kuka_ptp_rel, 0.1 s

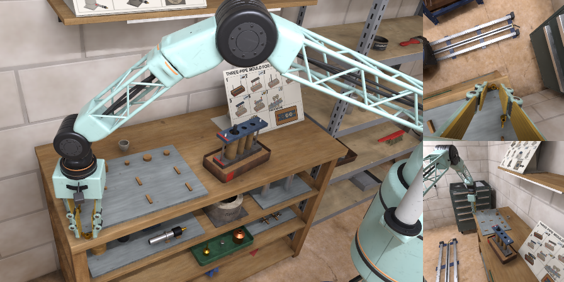R joints -62 67 68 0 45 -92, 493 865 39, 0 0 -100, 45 90 0, 35. Torso joints 235. Camera -273 1015 947, 65 -47 -59, -51 -85 11

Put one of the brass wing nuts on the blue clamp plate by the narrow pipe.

PTP_REL {A1 0.10, A2 -0.69, A3 0.68, A4 0.01, A5 0.04, A6 -0.11}
GRIP(0.0)
